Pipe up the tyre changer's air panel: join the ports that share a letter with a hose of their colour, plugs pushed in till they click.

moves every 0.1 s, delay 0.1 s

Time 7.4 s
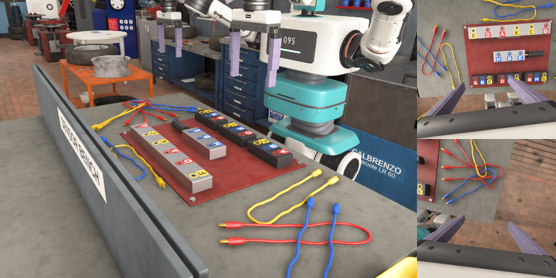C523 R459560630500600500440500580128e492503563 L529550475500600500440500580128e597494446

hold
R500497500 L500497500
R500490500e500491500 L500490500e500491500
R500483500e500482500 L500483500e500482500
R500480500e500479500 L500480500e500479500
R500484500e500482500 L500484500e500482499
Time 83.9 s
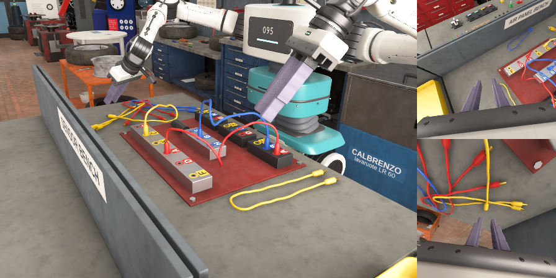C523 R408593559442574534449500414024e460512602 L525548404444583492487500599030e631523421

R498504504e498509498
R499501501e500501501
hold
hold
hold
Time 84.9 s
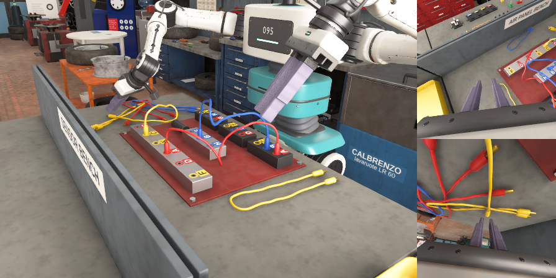C523 R409602558437569535451500413015e459519600 L525548404444583492487500599030e631523421

R501513499e499513501
R500506500e499507501 Le502498502
hold
R500500500
R500501500500500500484
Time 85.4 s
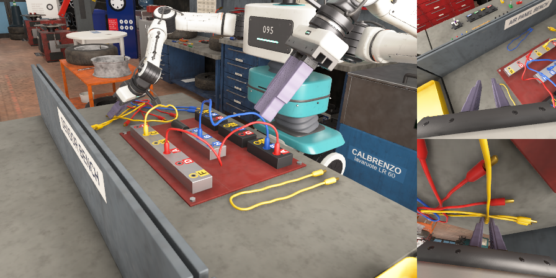C523 R409605558437569535451500413015e458522600 L525548404444582492487500599030e631523421

hold
hold
hold
hold
hold
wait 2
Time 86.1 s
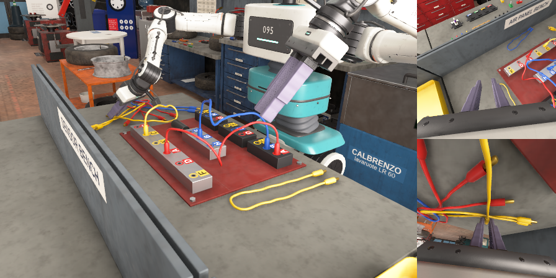C523 R409605558437569535451500413013e458522600 L525548404444583492487500599030e631523421

R501486500499500498500
R501473500498500495500
R503470499494500488500
R504473498490500482500
R504474498488500479500
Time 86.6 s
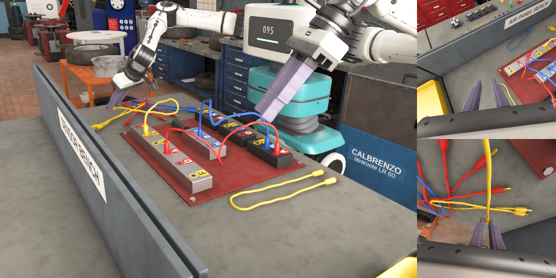C523 R410593558449581528451500413013e460516608 L525548404444583492487500599030e631523421

R505476497489500479500
R504481497491500484500
R503487498494500490500
R502494499497500495500
hold
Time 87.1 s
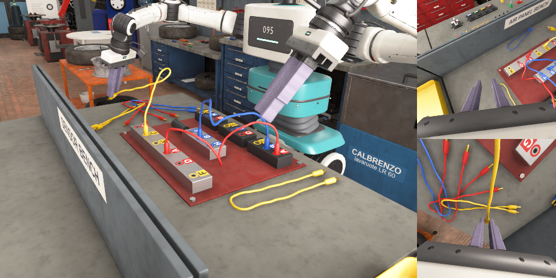C523 R412584556472595515452500413013e462513614 L525548404444583492487500599030e631523421

hold
hold
hold
hold
hold
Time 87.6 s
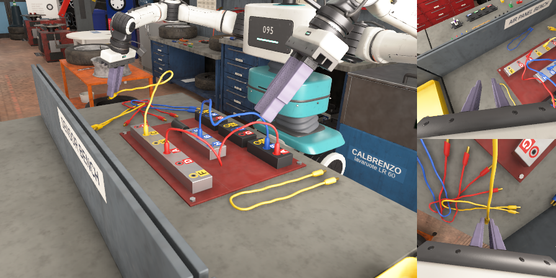C523 R412585556472595515451500413013e462513614 L525548404444583492487500599030e631523421

hold
hold
B494500500
B482500500
B466500500
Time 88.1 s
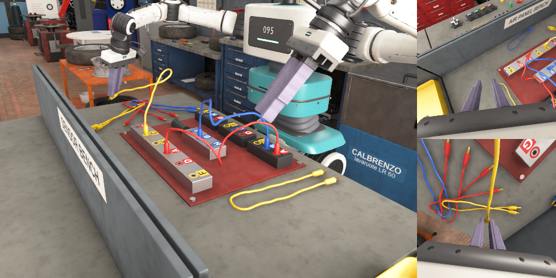C523 R414585558473595516451500413013e465513616 L527549405444583493487500599030e634523423

B455500500
B451500500
B456500500
B469500500
B487500500
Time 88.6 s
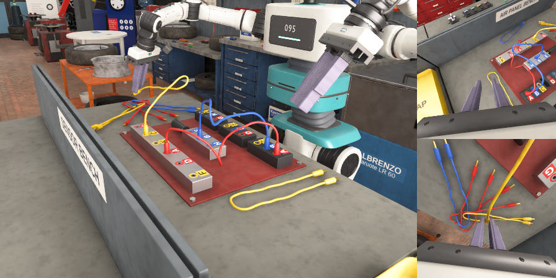C523 R434584571472595515452499413013e484513628 L548548418444582492487500599030e653523435

hold
hold
hold
hold
hold
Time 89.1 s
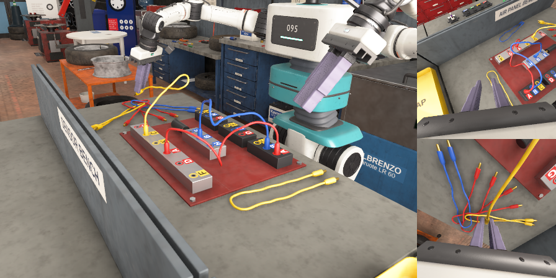C523 R434584570472595515451500413013e484513628 L548548418444583492487500599030e653523435

hold
hold
R507485497498504497500
R516470492497509494500
R527461485495512492500
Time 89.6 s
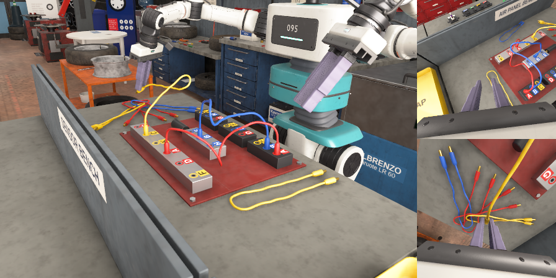C523 R437578569477596514446500416013e484511627 L548548418444583492487500599030e653523435

R537460479494514491500
R545464475493516491500e502484491
R550471472492516491500e502486492
R553477469491515491500e502489494
R554482468491515491500e502491495
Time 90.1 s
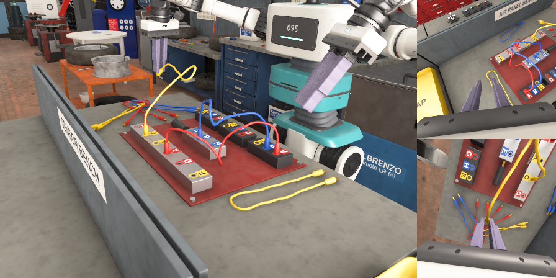C523 R462560555495600504424499435013e486504624 L548548418444583492487500599030e653523435

R555486466490516492500
R556489465489516492500
R555491465489516493500
R555494464489516494500e501493495
R555496463488515494500e502491493
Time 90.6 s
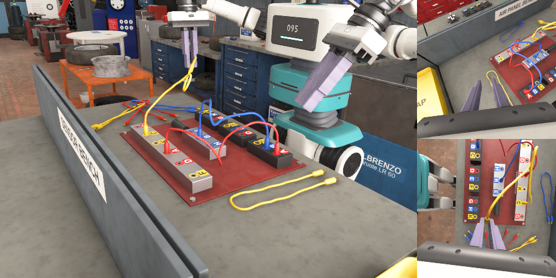C523 R492554536506599485408499461013e486500620 L548548418444583492487500599030e653522435

R554498463488515495500
R554499463487516496500
R553501462487516497500
R552503462487515497500e506484475
R551505461487515498500e510478468
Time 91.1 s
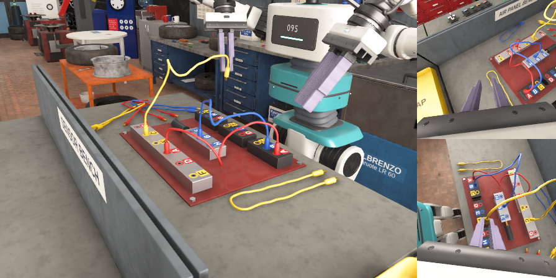C523 R520554516503592462401499490013e488494611 L548548418444583492487500599030e653523435

R550507461487515499500
R546512461487515500500
R531525463489513500500
R515538467490510500500
R503549471492507500500
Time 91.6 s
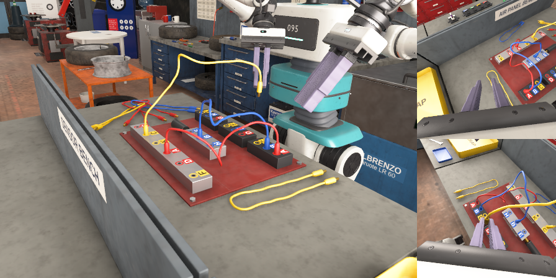C523 R539565496491583445401499516013e496487585 L548548418444583492487500599030e653523435

R496553474493506501500
R495548477495505500500e499532468
R496540481496504499500e499529476
R497527488
R498515494499500499500
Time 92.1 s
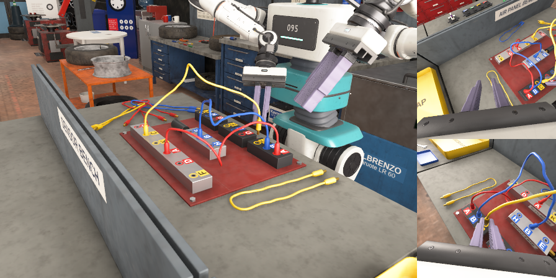C523 R538588486486578439403502525013e495502570 L548548418444583492487500599030e653522435

R499507498
hold
R500500500
hold
hold
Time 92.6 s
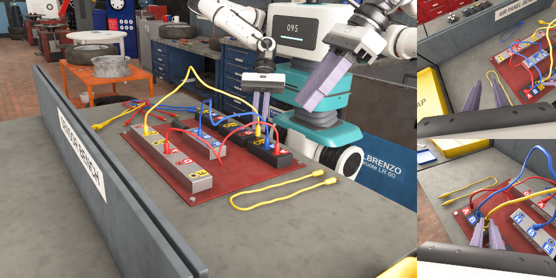C523 R537590485487578439403503524013e495504570 L548548418444583492487500599030e653522435

hold
R500502500499500500500
R501505500498500500500
R501507501
R500508501
R500510500
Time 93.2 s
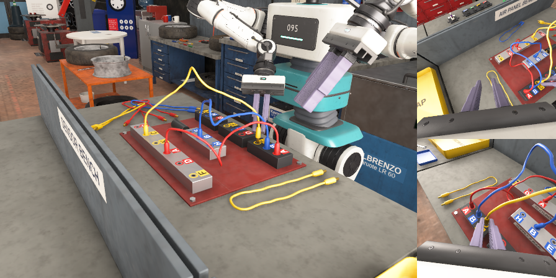C523 R538592485487577438403503524013e494506569 L548548418444583492487500599030e653522435

R500512500
R501515501502500500500
R501518503504500499500e503505494
R502520504505500498500
R502520505506500498500
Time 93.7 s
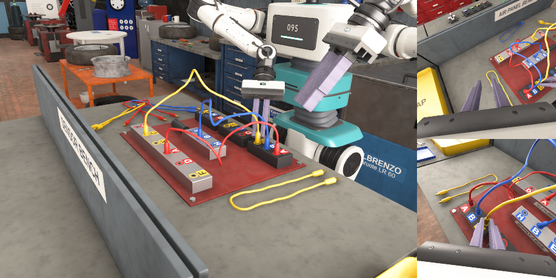C523 R537596485486577438403503524013e494509568 L548548418444583492487500599030e653523435

R502520505
R502519505
R501509503503500498500
R500500500501500499500
R500498500501500499500
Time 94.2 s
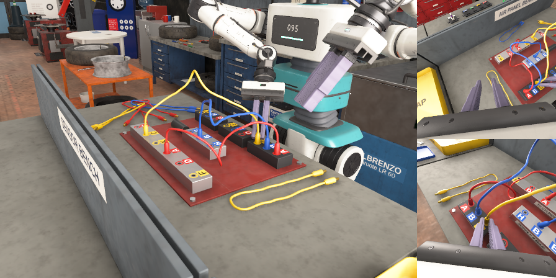C523 R537596485486577438403502524013e494509568 L548549418444583492487500599030e653523435

hold
hold
hold
R501498500499500500511
hold
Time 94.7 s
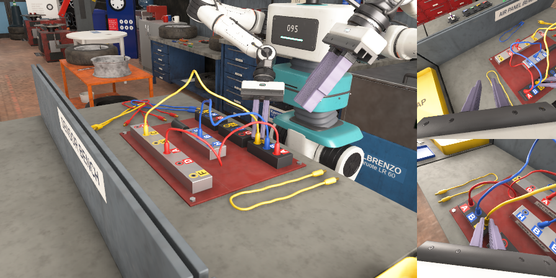C523 R537596485487578438403503524013e494509568 L548548418444583492487500599030e653523435

hold
hold
hold
hold
R499500501
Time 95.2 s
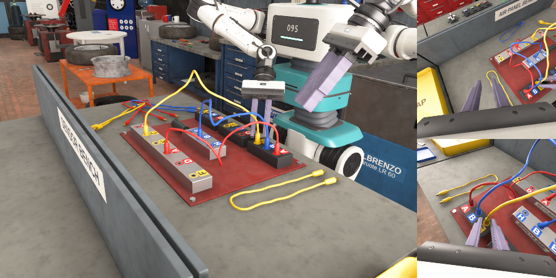C523 R538595485487577438403503524024e494509568 L548548418444583492487500599030e653523435

R500495504
R501488508500500500493
R503476514501500500500e501477511
R504466520e503468517
R505457525502500500500
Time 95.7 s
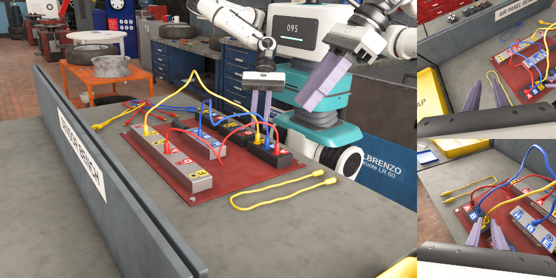C523 R539585491487578438403503524017e494500574 L548548418444583492487500599030e653522435

R505452529504500501500
R503451532505500501500
R499456533506500500500
R483471535507500499500
R467487537508500499500e489501556
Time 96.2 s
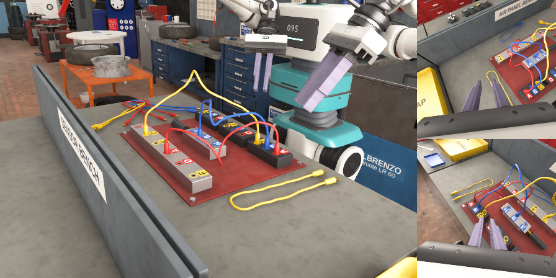C523 R539563506486582444403500524017e496485589 L548548418444583492487500599030e653523435

R456499539509500498500e487513559
R451505539509501498500e488521558
R449508539509501498500e492525554
R449510539510501498500e496525549
R449511540510501498500e500523543
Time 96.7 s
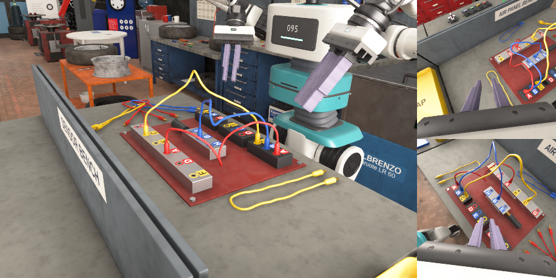C523 R512564530490591459403500525017e489495626 L548548418444583492487500599030e653523435

R449512540510501498500e503522537
R449513540510500498500e504520531
R449514539510500498500e505516525
R449514539510501498500
R449515539510501499500
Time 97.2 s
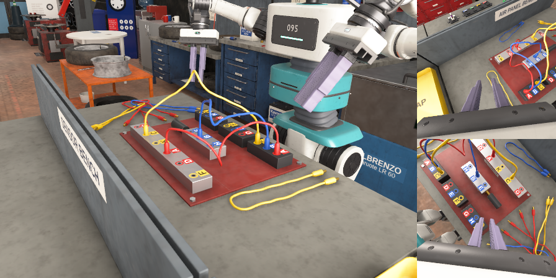C523 R484571551495597475403501525017e492506643 L548549418444583492487500599030e653523435

R450516539510501499500
R450517539510501498500
R450517539510501498500e499505501
R450518539510501499500e497502496
R450519539510500499500e495503492
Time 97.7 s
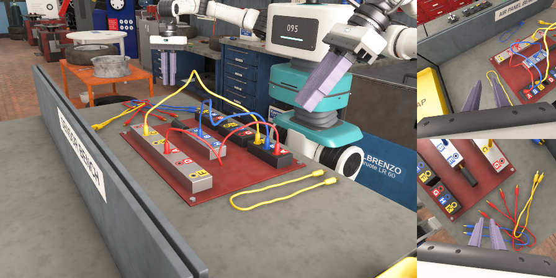C523 R461578570499600490403501526017e492510645 L548548418444583492487500599030e653523435

R450521539510500499500e493504488
R451521538510501499500e491506484
R452522537510501499500e489505478
R453523536509500499500
R455523534509500499500
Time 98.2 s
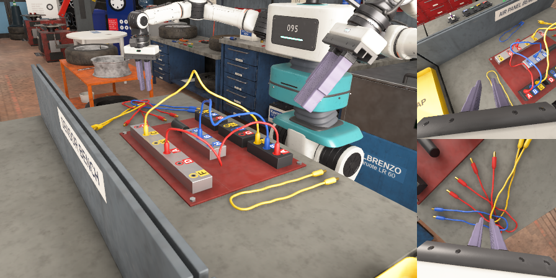C523 R432591593504600509404501526017e486514635 L548548418444583492487500599030e653523435

R462522529508500499500
R470518522507500500500
R479512515505500501500
R487508508503500501500
R494504503
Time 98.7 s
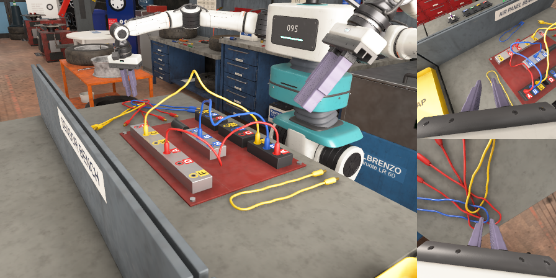C523 R418599604506598518404501527017e482521622 L548548418444583492487500599030e653523435

R498501501
hold
hold
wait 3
R499500500
hold
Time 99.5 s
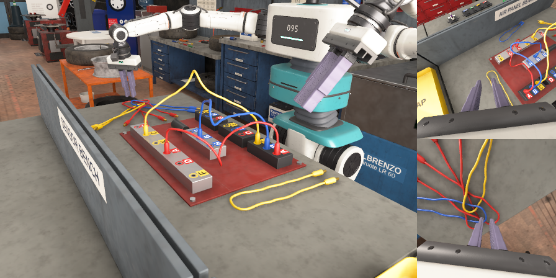C523 R418600604506598519404500527017e482521622 L548548418444583492487500599030e653523435

R499500499
hold
hold
R500502499498497501500
R501504497495493501500
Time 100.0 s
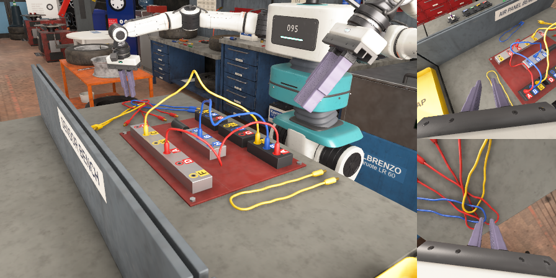C523 R417600604505598519403500526017e482521622 L548548418444583492487500599030e653523435

R501506495491488501500
R500509494488484502500
R500512494489486502500e504503519
R501513495492490501500e503502511
R501512497496494500500e500504503
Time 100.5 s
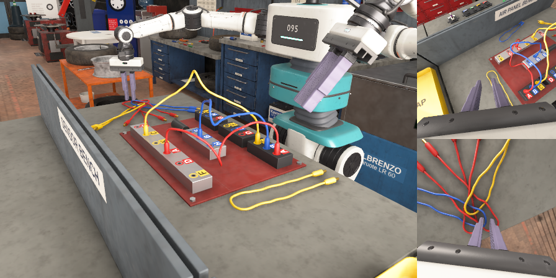C523 R418604601500600502400500503017e484522632 L548548418444583492487500599030e653523435

R500510500499498500482
R500506500
hold
hold
hold
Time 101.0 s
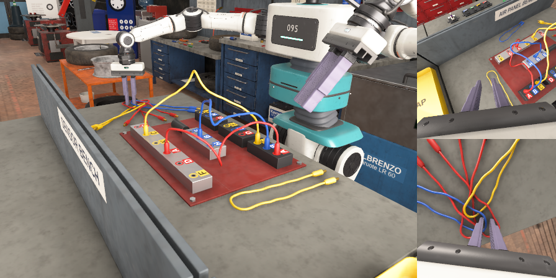C523 R418608601500600500400500500011e484524632 L548548418444583492487500599030e653523435

hold
hold
hold
R500492501502503500500
R500481503505508499500
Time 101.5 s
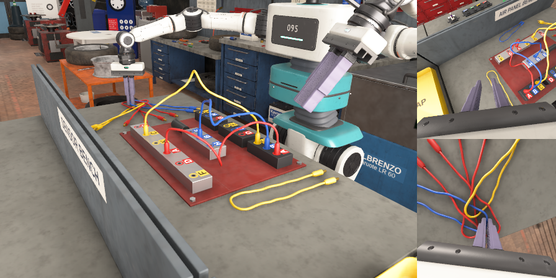C523 R418608601500600501400500501005e484524632 L548548418444583492487500599030e653523435

R501464504509513498500
R502451503511516498500
R505443500505512500500
R508440495496505501500e507474511
R510440492488499501500e512475521
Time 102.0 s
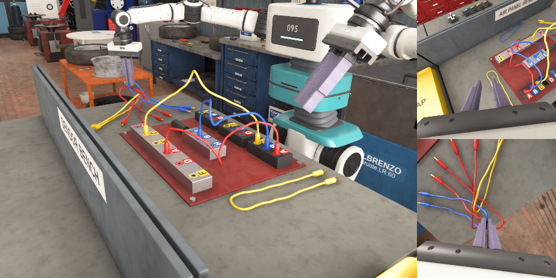C523 R420580601502600509402500522005e485512630 L548549418444583492487500599030e653523435

R512440489483494502500
R512439487480492502500
R512439487479492502500
R511439486478490501500
R511440486477488501500e507490507
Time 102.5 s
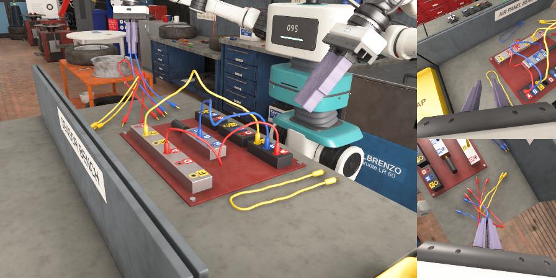C523 R426547594499596473400501507005e492505642 L548548418444583492487500599030e653523435

R512441487477487500500
R515443489477486499500
R524454492480484498500
R535467496485483499500
R547482501491482499500
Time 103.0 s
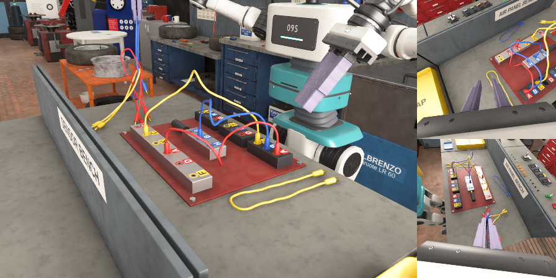C523 R438520589513579440402500479005e493503644 L548549418444583492487500599030e653523435

R557496505495481499500e515513531
R559510507498482499500
R555522507500483499500
R543535503502485499500
R527544498504489500500
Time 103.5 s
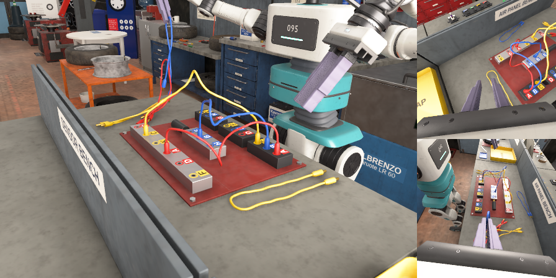C523 R466527592531577445414499449005e502513660 L548548418444583492487500599030e653523435

R502547489507493503500
R480546481511497507500
R467545476514499509500e482489476
R462544474514500510500e481487471
R461544474514501510500
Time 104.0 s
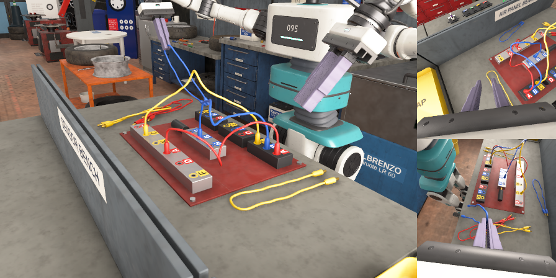C523 R457552582526590465418501443005e495512652 L548548418444583492487500599030e653523435

R461545475514501511500
R461545475514501511500
R462545476514501511500
R462546476515501512500
R463547476515500512500e486504448
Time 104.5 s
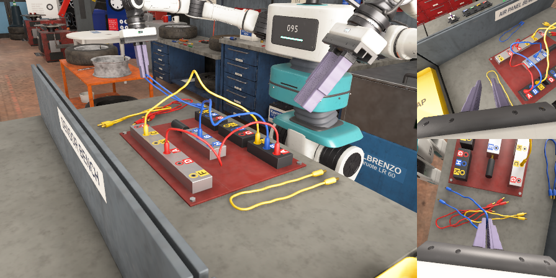C523 R436576569508599491418501443005e484512628 L548548418444583492487500599030e653523435

R464547476515500512500
R465545477515501512500
R468541480512501510500
R471536482509500508500
R476529486505500505500
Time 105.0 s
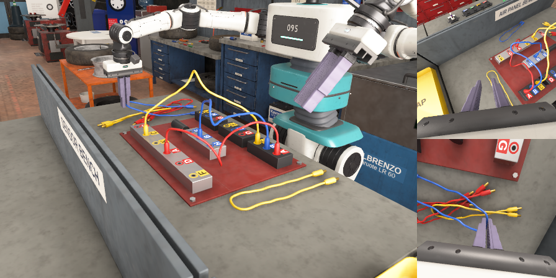C523 R419600557491599515418501443005e482522595 L548548418444583492487500599030e653522435

R481523488502500503500
R487515492
R493509496
R497504498e509510481
hold
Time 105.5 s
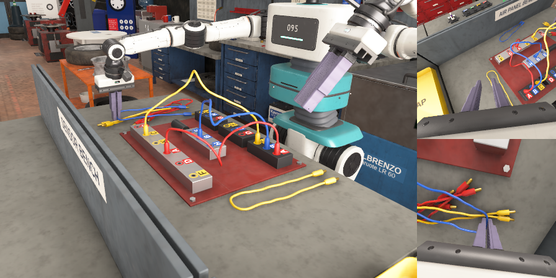C523 R414607553489598516418500443005e487533578 L548548418444583492487500599030e653522435

hold
hold
hold
R500500500500500500520
hold
hold
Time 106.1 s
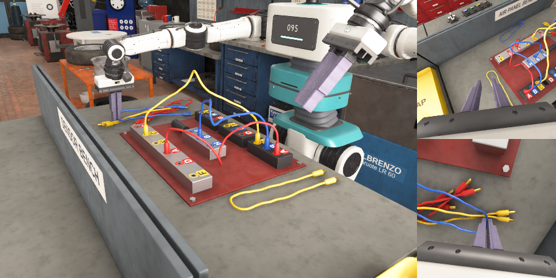C523 R414607553489598517418500443009e488534576 L548548418444583492487500599030e653522435

hold
hold
R500495500e497495506
R501489499500500500505e494490510
R503479498500501500500e492482514
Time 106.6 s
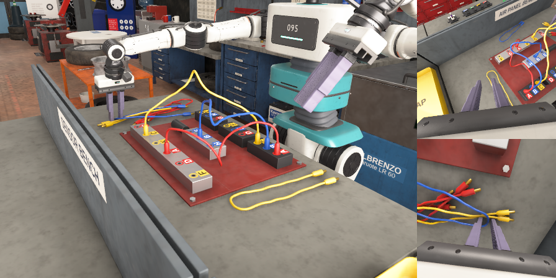C523 R414606553489598517418500443030e487531578 L548548418444583492487500599030e653522435

R505471497501503501500e494477513
R513472501503510502500
R524478506505519502500
R530485510507525503500
R533489510509527502500
